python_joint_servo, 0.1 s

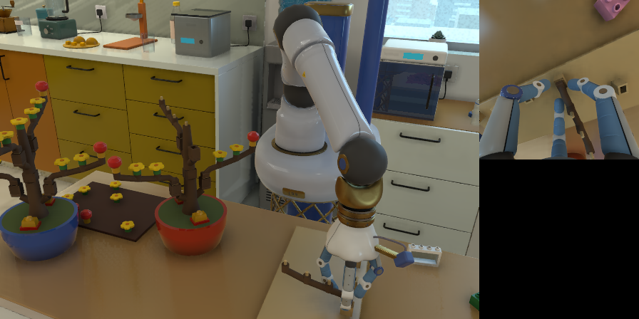R joints -7 50 29 81 -28 53 94, 570 235 48, 5 3 -100, 62 -79 1, 33, tips 0 -25 147, 21 12 147, -21 12 147. Torso joints 503. Base. Camera 1198 289 585, -84 -35 -42, -39 92 1
arm.servo_j([-0.114, 0.876, 0.507, 1.413, -0.482, 0.922, 1.647])
arm.gripper.move(0.033)
arm.move_thumb(0.000, -0.025, 0.147)
arm.move_index(0.021, 0.012, 0.147)
arm.move_middle(-0.021, 0.012, 0.147)
torso.move(0.503)
base.move(0.000, 0.000, 0.000)

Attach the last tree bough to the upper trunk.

arm.servo_j([-0.108, 0.879, 0.515, 1.410, -0.488, 0.925, 1.613])
arm.gripper.move(0.032)
arm.move_thumb(0.000, -0.023, 0.147)
arm.move_index(0.020, 0.012, 0.147)
arm.move_middle(-0.021, 0.012, 0.146)
